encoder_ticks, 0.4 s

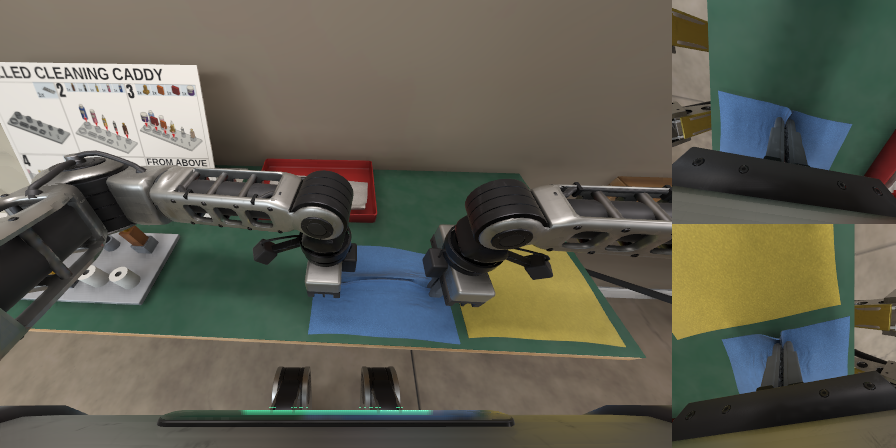R joints 74 57 -93 139 71 -86 -5, 278 -180 14, 1 0 -100, -100 5 -1, 2. L joints 71 19 -89 120 72 -95 7, 290 15 13, 0 0 -100, 100 -6 0, 2. Torso joints 346. Base. Head 0 52. Camera 115 0 412, 62 0 -79, 0 -100 0
2885,2701,995,3630,2859,1069,1996,2,2854,2265,1037,3415,2864,970,2127,2,346,0,0,2048,2048,2639

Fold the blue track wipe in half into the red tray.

2881,2702,992,3634,2861,1069,1999,2,2851,2266,1036,3417,2866,970,2129,2,345,0,0,2048,2047,2639
